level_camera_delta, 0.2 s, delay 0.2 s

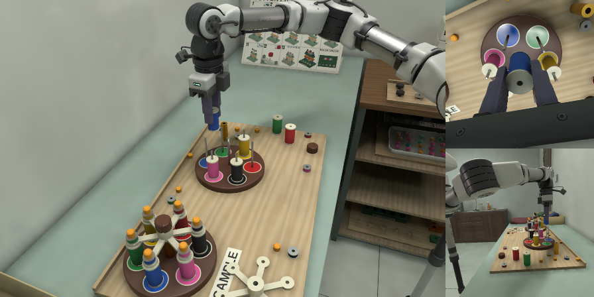R -45 410 715, 0 100 0, 45 0 89, 28. Base. Camera 576, -3 58 81, 100 5 0

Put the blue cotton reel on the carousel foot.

R477505488500500501472 B500500500
